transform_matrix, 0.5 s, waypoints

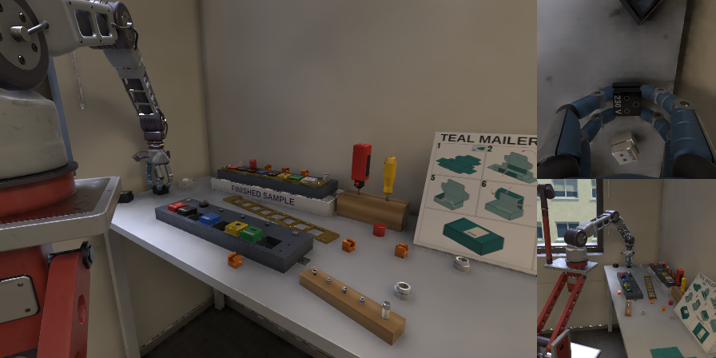R 890 -203 36, 1 0 -100, 89 45 1, 33, tips 18 -23 146, 18 26 146, -18 25 145, -18 -23 145. Camera -221 -188 324, 88 -39 -25, -41 -91 -1
matrix: -0.455 0.890 0.007 0.890 0.890 0.455 0.003 -0.203 -0.001 0.008 -1.000 0.036; gripper: 0.033; thumb: 0.018 -0.023 0.146; index: 0.018 0.026 0.146; middle: -0.018 0.025 0.145; ring: -0.018 -0.023 0.145

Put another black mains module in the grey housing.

matrix: -0.333 0.943 0.008 0.862 0.943 0.333 0.002 -0.209 -0.001 0.008 -1.000 0.080; gripper: 0.018; thumb: 0.018 0.009 0.130; index: 0.018 -0.019 0.121; middle: -0.018 -0.017 0.123; ring: -0.018 0.018 0.123
